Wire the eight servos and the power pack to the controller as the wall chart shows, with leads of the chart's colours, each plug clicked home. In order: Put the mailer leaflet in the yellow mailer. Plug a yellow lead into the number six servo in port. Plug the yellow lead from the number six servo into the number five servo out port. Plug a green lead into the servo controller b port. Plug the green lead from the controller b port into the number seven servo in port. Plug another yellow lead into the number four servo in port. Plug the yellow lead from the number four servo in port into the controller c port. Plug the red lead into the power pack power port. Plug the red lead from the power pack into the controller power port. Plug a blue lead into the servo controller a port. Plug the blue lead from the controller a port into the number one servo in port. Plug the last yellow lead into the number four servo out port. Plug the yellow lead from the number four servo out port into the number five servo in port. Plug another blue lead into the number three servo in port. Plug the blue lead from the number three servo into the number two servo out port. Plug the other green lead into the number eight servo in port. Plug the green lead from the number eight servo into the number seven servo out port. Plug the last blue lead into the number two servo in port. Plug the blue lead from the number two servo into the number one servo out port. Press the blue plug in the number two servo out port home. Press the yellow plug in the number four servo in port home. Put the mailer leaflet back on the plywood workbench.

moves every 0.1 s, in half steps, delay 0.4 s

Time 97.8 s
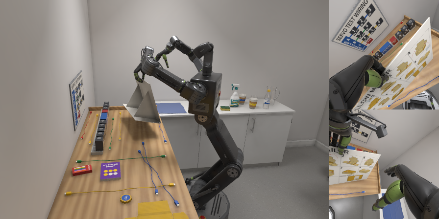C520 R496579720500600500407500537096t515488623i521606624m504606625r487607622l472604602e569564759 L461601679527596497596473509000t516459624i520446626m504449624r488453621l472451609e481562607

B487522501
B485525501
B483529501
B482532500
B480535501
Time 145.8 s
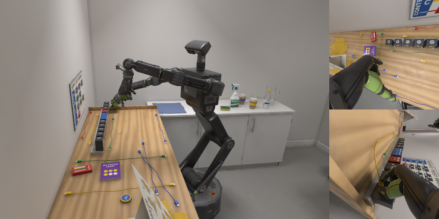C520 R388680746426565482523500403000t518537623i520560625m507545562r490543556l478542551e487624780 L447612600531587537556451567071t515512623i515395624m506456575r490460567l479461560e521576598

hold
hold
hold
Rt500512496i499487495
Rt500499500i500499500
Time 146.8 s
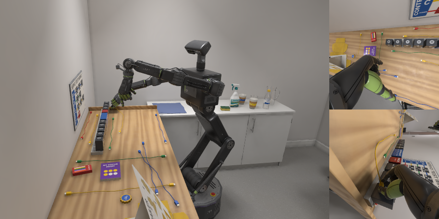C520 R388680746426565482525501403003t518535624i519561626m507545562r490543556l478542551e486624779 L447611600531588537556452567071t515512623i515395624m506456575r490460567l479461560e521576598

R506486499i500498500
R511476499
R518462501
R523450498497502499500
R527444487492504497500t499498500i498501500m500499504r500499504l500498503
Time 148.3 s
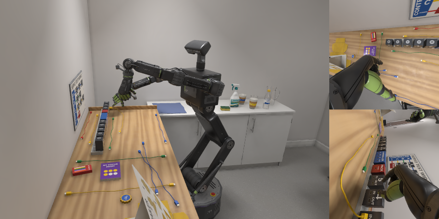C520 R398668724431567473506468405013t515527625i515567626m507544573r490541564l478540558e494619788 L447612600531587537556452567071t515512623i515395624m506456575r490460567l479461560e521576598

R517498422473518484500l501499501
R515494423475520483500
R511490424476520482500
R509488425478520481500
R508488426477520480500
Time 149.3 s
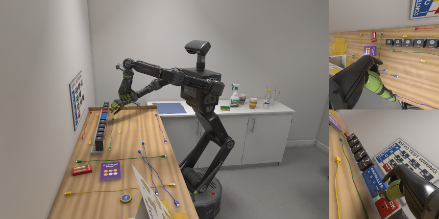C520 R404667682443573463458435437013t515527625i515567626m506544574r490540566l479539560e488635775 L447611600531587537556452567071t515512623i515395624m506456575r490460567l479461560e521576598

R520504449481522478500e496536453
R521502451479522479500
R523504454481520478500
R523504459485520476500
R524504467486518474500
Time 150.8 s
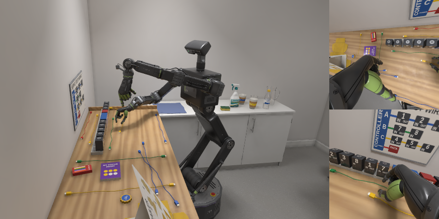C520 R421674652478583449404472495013t515527625i515567626m506544574r490540566l479539560e488655747 L447611600531587537556452567071t515512623i515395624m506456575r490460567l479461560e521576598

hold
hold
R503498501500500500500
hold
hold
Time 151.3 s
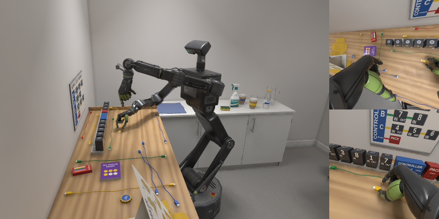C520 R423682649483583447402480500013t515527625i515567626m506544574r490540566l479539560e491658744 L447611600531587537556452567071t515512623i515395624m506456575r490460567l479461560e521576598

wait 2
R501500497499500498500
R500504496497498493500
R497508495494498487500
R495514494493498485500
R498518490493498485500
R499520494494500487500
R501518497
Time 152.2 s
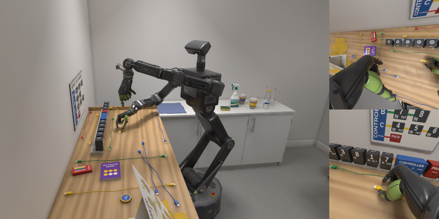C520 R423683649486583445401483499013t515527625i515567626m506544574r490540566l479539560e491658743 L447611600531587537556452567071t515512623i515395624m506456575r490460567l479461560e521576598

R502514499499500498500
R502510499
R502506499
R502506499500500500500
hold
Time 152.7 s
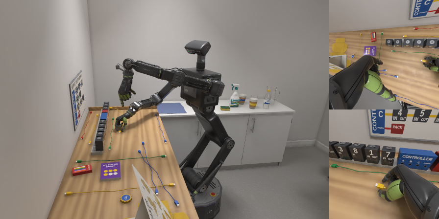C520 R422689647495581441400493499013t516527625i515567626m506544574r490540566l479539560e490658742 L447611600531587537556452567071t515512623i515395624m506456575r490460567l479461560e521576598

Rt498499500
Rt498505500i500495500
hold
Rt498506500i500494500
Rt498506500i500494500
R503504501t498506499i500494500
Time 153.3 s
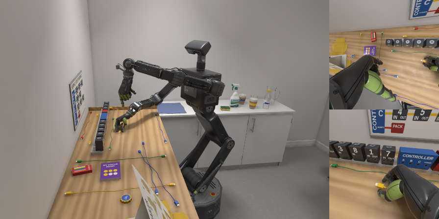C520 R422689647495580441400493499013t516527625i515567626m506544574r490540566l479539560e490658742 L447611600531588537556452567071t515512623i515395624m506456575r490460567l479461560e521576598

Rt498507499i501494500
Rt498507498i501494498
Rt499516495i503485494m500500497r500501498l500500498
Rt500525490i504477489r500500497
Rt501527488i505475488m501500497l501500497
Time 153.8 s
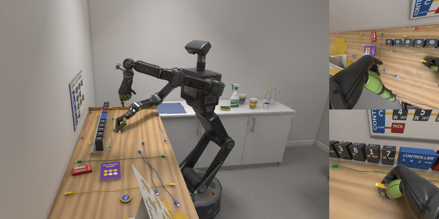C520 R422689647495580441400493499004t517533625i516559626m506544574r490540566l479539560e490658742 L447611600531587537556452567071t515512623i515395624m506456575r490460567l479461560e521576598

Rt501528488i504475488m501500497r500500497
Rt501527489m500500497r500500497l501501497
Rm500500497r500500497
Rm500500497r500500497l500500498
Rm500500497r500500497l500500498
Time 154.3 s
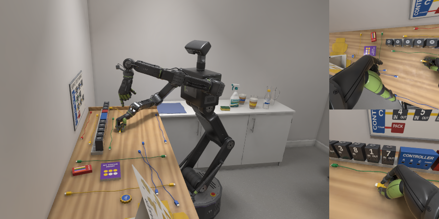C520 R422689647495580441400493499001t518534625i517557626m506544571r490540564l479539557e490658742 L447611600531587537556452567071t515512623i515395624m506456575r490460567l479461560e521576598

R503500501
R503492503503500503500m500500497r500501498l500501498
R503478503503502507500
R503454505506504513500t500520493i504482493m500500497r500501498
R501438513508508518500t499513496i502488496m500501498r499501499l500501499
R494434525507516519500e495492504
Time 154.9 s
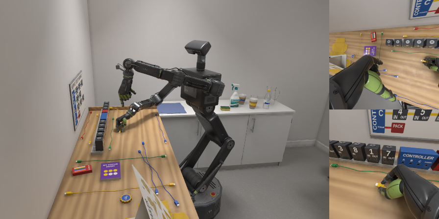C520 R422689647495581441400493499001t518534625i516557625m506544566r490540559l479540553e490658742 L447611600531587537556452567071t515512623i515395624m506456575r490460567l479461560e521576598

R486442535504524514500t501514496i499486495r499502499
R476454544502530510500t503517494i502483493
R474468549499534507500t504520493i503481492
R473474552498536505500t504522492i504479491
R472476553498536505500t503525491i504477490
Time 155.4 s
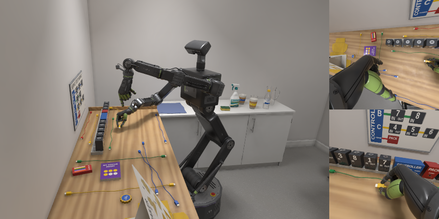C520 R420676652480582447402481507003t515534625i516558626m507545563r490541557l478541551e490657743 L447611600531587537556452567071t515512623i515395624m506456575r490460567l479461560e521575598

R474478554499538503500t503527489i505475488e498502490
R479482554498538501500e495500489
R481484553496536502500t503524490i503477489e498502490
R484486556496536500500t503526489i505475488e499502489
R487488557496538500500t502519493i503481493e499502489
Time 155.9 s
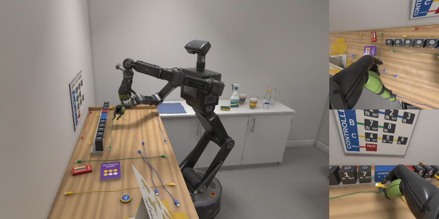C520 R412669666460580456411476538002t517535625i517557626m507545563r490543556l478542551e491659742 L447611600531587537556452567071t515512623i515395624m506456575r490460567l479461560e521576598

R488490556496538500500t501512496i502488496
R488492556496536500500t501514496i502486495
R488492556495536498500t501512496i502487495
R491494557495536498500
R496498557493536499500
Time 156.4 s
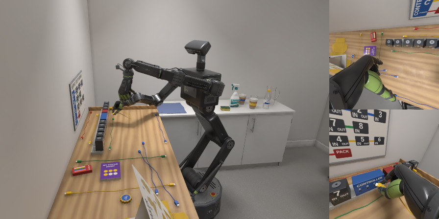C520 R407666680448579468426478564002t517535625i516558626m507545563r490543556l478542551e491659741 L447611600531587537556452567071t515512623i515395624m506456575r490460567l479461560e521576598

R498502558493536499500e497498493
R501506559494538496500e495496494
R501506559492538497500
R501508559492536497500
R500512557492534497500
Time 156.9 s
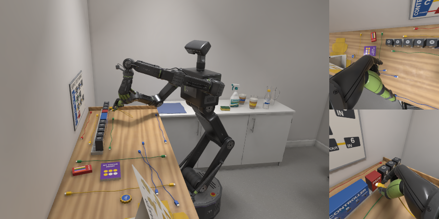C520 R403666698441579483454485587002t518534625i516558626m507545563r490543556l478542551e491660738 L447611600531587537556452567071t515512623i515395624m506456575r490460567l479461560e521576598

R498518552493532499500
R493526538496526500500
R492530526497520499500
R492528512497512499500
R493520503
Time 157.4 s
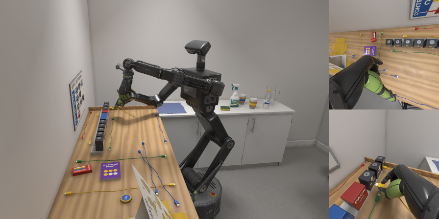C520 R403669713440580496482492598002t518534625i516558626m507545563r490543556l478542551e491660737 L447611600531587537556452567071t515512623i515395624m506456575r490460567l479461560e521576598

R497510499
hold
hold
hold
hold
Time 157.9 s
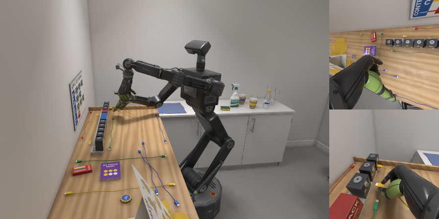C520 R400677719441581502497495600002t518534625i516558626m507545563r490543556l478542551e491660735 L447612600531587537556452567071t515512623i515395624m506456575r490460567l479461560e521576598

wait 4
R500498500
R498502501
R496506500
R492510497500498500500
R489508496
R488506499500498500500
R488502499
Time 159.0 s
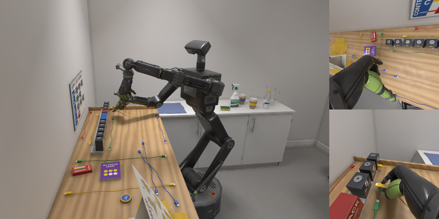C520 R399678719441581502497495600002t518534625i516558626m507545563r490543556l478542551e491660734 L447611600531587537556452567071t515512623i515395624m506456575r490460567l479461560e521576598

R490498498
R494496496
R497496499e491492500
hold
hold
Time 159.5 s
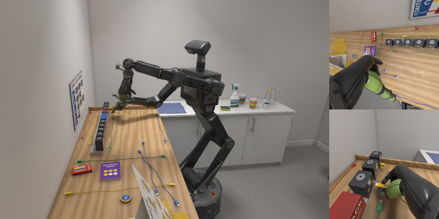C520 R396680719441581501496495600002t518534625i516558626m507545563r490543556l478542551e489659733 L447611600531587537556452567071t515512623i515395624m506456575r490460567l479461560e521576598

hold
hold
hold
hold
hold
R501498497
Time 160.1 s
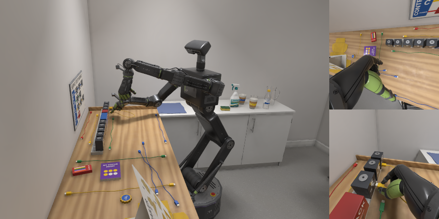C520 R395680719441581501496495600002t518534625i516558626m507545563r490543556l478542551e488658733 L447611600531587537556452567071t515512623i515395624m506456575r490460567l479461560e521575598

R498498496
R497498497
R495498498
R494498496
R492498497
R489498496t501515495i503484494
R487500495t502517494i503481493
R487500495t504520493i504479491
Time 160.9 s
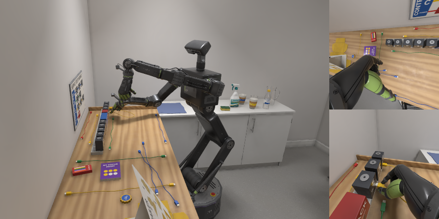C520 R394681718441581501496495600002t517534625i516558626m507545563r490543556l478542551e487657732 L447611600531587537556452567071t515512623i515395624m506456575r490460567l479461560e521576598

R487500495t504522492i504477490
Rt505523491i505474488
Rt505524490i504472487
Rt506523490i503472487
R496500495i505473488
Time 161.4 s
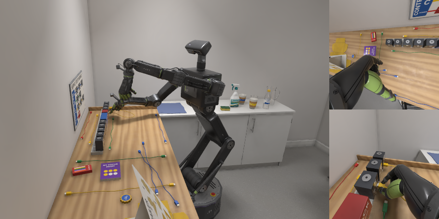C520 R392681718441581502496495600001t515536624i516559626m507545563r490543556l478542551e486656731 L447611601531588537556452567071t515512623i515395624m506456575r490460567l479461560e521576598

R496500495
R493500494496502500500
R490500492493506499500
R488500492
R487502495t508522491
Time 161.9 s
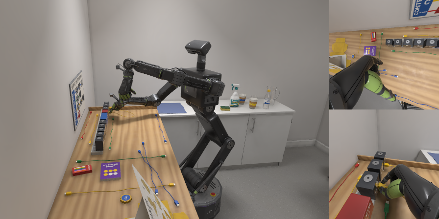C520 R391681718441581502496495600001t515536624i516559626m507545563r490543556l478542551e486656730 L447612600531587537556452567071t515512623i515395624m506456575r490460567l479461560e521576599

R487502495501498502500
R489502496502496504500t504523490
R497502499501494502500
R505500502501494502500
R508500503
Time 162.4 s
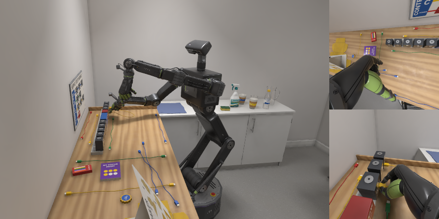C520 R391680718442582502499497600000t513537623i515560626m507545563r490543556l478542551e485655729 L448611600531588537556452567071t515512623i515395624m506456575r490460567l479461560e521576599

R511498504503498501500
R510498502
hold
R502498499
R497498499
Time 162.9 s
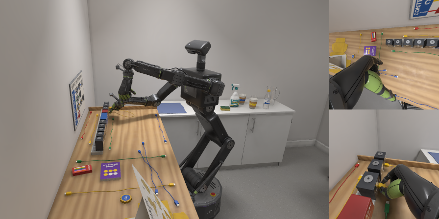C520 R391680718441581501496496600000t514537623i515559626m507545563r490543556l478542551e486656731 L447612600531587537556451567071t515512623i515395624m506456575r490460567l479461560e521576598

hold
hold
R500498500
hold
hold
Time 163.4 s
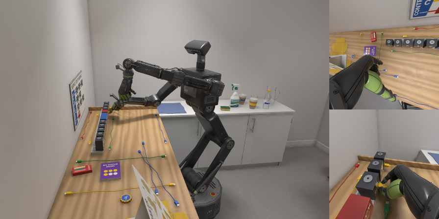C520 R391680718441581502496495600001t514536624i516559626m507545563r490543556l478542551e486656731 L447611600531588537556452567071t515512623i515395624m506456575r490460567l479461560e521575598

Rt501513496i502486495
Rt501500500i500499500
Rt500498500i500502500
Rt500496500i499504500
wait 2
Ri500502500m500500502r500499502l500499501
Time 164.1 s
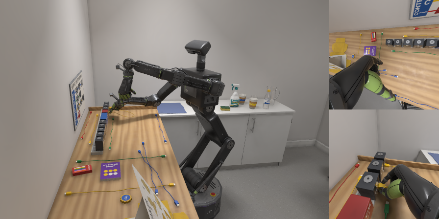C520 R391680718441581502496495600003t513534624i515560626m507545563r490543556l478542551e486656731 L447611600531587537556452567071t515512623i515395624m506456575r490460567l479461560e521576598

Rt501500500i500500499m500499505r500499504
R504494500t501499500m500497506l501498505
R506488499m500500505r500499506l501499503
R511478499m500500504
R516464501i500499500m500501504r500499505l501499503
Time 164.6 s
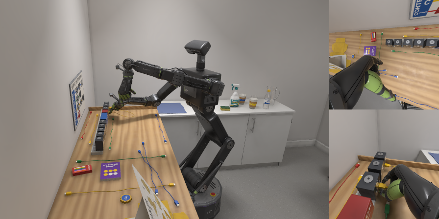C520 R391681719441581502496495600008t513532624i515564626m507545564r490542557l478541552e486656731 L447611600531587537556452567071t515512623i515395624m506456575r490460567l479461560e521576598

R520452500502498499500m499500502
R524446495504494498500m499500502e493492514
R523452487507490497500t501496500i500504500m500500502l500500502
R519466480513484494500m500500502
R516484468518480492500m500500502
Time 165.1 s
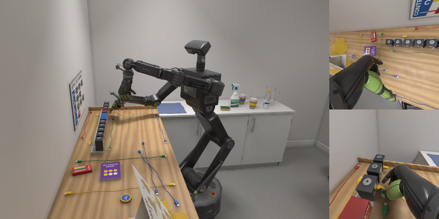C520 R393674719441581502495494600008t514531624i515563625m507544572r490540565l479539557e486656732 L447611600531587537556452567071t515512623i515395624m506456575r490460567l479461560e521575598

R514498463522476490500
R512506459524474491500
R510506460525476493500
R512506459525476493500
R512504459525476493500
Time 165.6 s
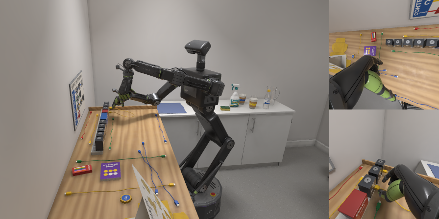C520 R398667713446584504479482596013t515527624i515567625m506544574r490540566l479539559e486655734 L447611600531587537556452567071t515512623i515395624m506456575r490460567l479461560e521575598

R511500457524476491500
R510496456524476491500
R510492456526476490500
R510492456526478490500
R510492456526478490500e486488484
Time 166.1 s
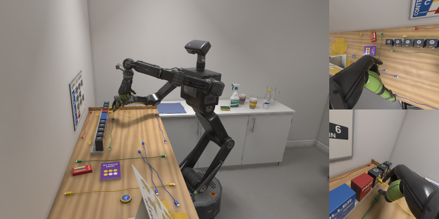C520 R400669702451586512457463582013t515527624i515567625m506544574r490540566l479539559e485655732 L447611600531587537556452567071t515512623i515395624m506456575r490460567l479461560e521575598

R510490456525478493500e486486484
R508484456527480492500
R505478454527480492500
R502474453527480492500
R502472453529480491500
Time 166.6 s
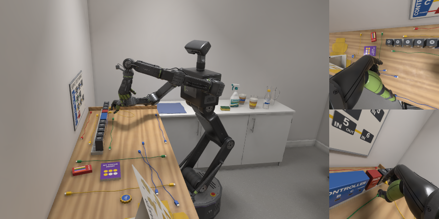C520 R403668690454586524437450560013t515527624i515567625m506544574r490540566l479539559e482652728 L447611600531587537556452567071t515512623i515395624m506456575r490460567l479461560e521576598

R501470455527482492500
R501474460524484495500
R501480469519488498500
R502486479513492499500
R502490490508494498500
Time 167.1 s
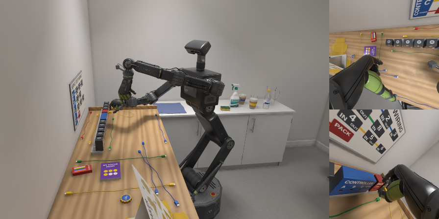C520 R403661678455581537425443533013t515527624i515567625m506544574r490540566l479539559e479647721 L447611600531587537556452567071t515512623i515395624m506456575r490460567l479461560e521575598

R503494497
hold
hold
B500499495
B501496481
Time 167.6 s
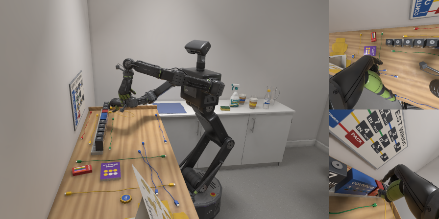C520 R403658674454577543422442521013t515527624i515567625m506544574r490540566l479539559e477645718 L447611600531587537556452567071t515512623i515395624m506456575r490460567l479461560e521575598

B502492463
B503489448
B504488442
B504488446
B503491458
B501495475
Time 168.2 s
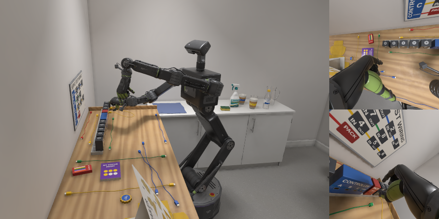C520 R401658687457577547424441527013t515527624i515567625m506544574r490540566l479539559e479645729 L440611611533587536561451563071t515512623i515395624m506456575r490460567l479461560e511575606

hold
hold
hold
hold
hold
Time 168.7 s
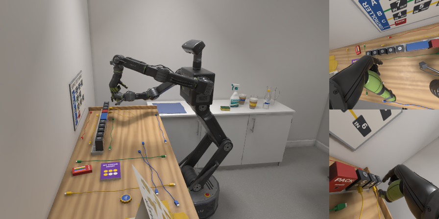C520 R400658719465578552428442539013t515527624i515567625m506544574r490540566l479539559e483645744 L427612638539588529570452553071t515512623i515395624m506456575r490460567l479461560e499575617

hold
hold
hold
hold
R503498497501498497500
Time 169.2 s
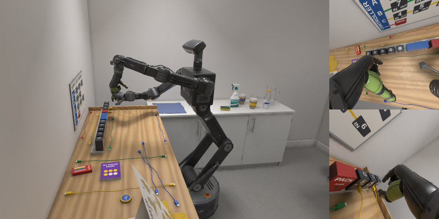C520 R401658717465578552428442538013t515527624i515567625m506544574r490540566l479539559e483645744 L427611636538587530569451553071t515512623i515395624m506456575r490460567l479461560e499575617

R501498493504496494500
R500498487508492490500
R502498479512490483500
R503498474517486479500
R504498470520484477500
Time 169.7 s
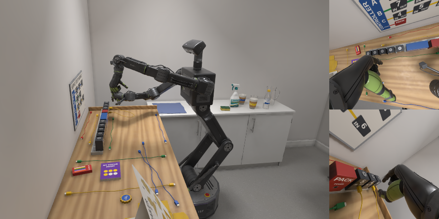C520 R401658717465578552428442538013t515527624i515567625m506544574r490540566l479539559e483645744 L427611636538587530570452553071t515512623i515395624m506456575r490460567l479461560e499575617

R504500470520482476500
R504500471520482476500
R505500473520482476500
R508500474520482476500
R508498474518482476500
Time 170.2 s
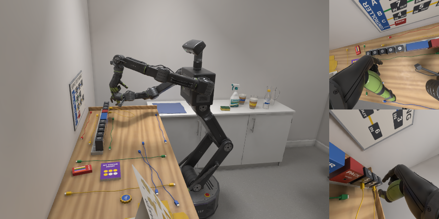C520 R401658711472575560415452520013t515527624i515567625m506544574r490540566l479539559e481642740 L427611636538587530570452553071t515512623i515395624m506456575r490460567l479461560e499575617

R509500476518484476500
R508512479518484476500
R508528483515486480500
R505550491511490486500
R502572499507494490500
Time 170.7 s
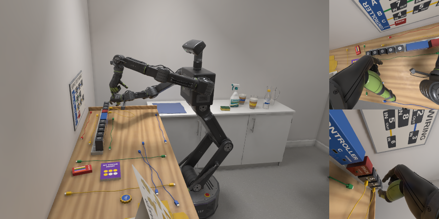C520 R402659705477570568405469500013t515527624i515567625m506544574r490540566l479539559e480640736 L427611636538587530570452553071t515512623i515395624m506456575r490460567l479461560e499575617

R500580504503496497500e510516493
R496574506502498499500e511514490
R494554507
R497534503
R500512500
